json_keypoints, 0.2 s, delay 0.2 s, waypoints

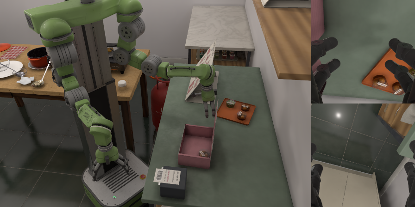R 481 -266 128, 5 -2 -100, 50 87 1, 126, tips 19 -74 146, 18 74 147, -18 74 146, -18 -74 147. L 486 390 114, 11 10 -99, -72 69 -1, 71, tips 19 44 146, 18 -44 146, -18 -44 147, -18 44 147. Base. Camera 1226 -607 1098, -61 51 -61, 66 75 -4
{"right": {"points": [475.3, -264.0, 248.2, 445.1, -329.6, 127.6, 517.6, -202.8, 129.0], "thumb": [18.6, -73.9, 146.3], "index": [18.4, 73.9, 146.6], "middle": [-18.4, 73.9, 146.4], "ring": [-18.4, -74.1, 146.6]}, "left": {"points": [472.9, 378.0, 232.4, 453.0, 421.2, 113.1, 519.0, 357.8, 114.3], "thumb": [18.8, 43.6, 146.4], "index": [18.4, -43.8, 146.4], "middle": [-18.4, -43.9, 146.6], "ring": [-18.4, 43.5, 146.6]}, "base": [0.0, 0.0, 0.000]}

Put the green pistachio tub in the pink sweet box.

{"right": {"points": [474.7, -263.2, 248.3, 445.1, -329.0, 127.9, 517.4, -202.4, 129.2], "thumb": [18.6, -74.1, 146.5], "index": [18.4, 74.2, 146.4], "middle": [-18.4, 74.3, 146.0], "ring": [-18.4, -74.3, 146.3]}, "left": {"points": [450.9, 454.7, 226.9, 423.7, 504.3, 111.5, 504.3, 460.4, 110.1], "thumb": [18.8, 43.8, 146.4], "index": [18.4, -44.5, 146.4], "middle": [-18.4, -44.6, 146.6], "ring": [-18.4, 43.4, 146.6]}, "base": [-0.1, 0.1, 0.001]}
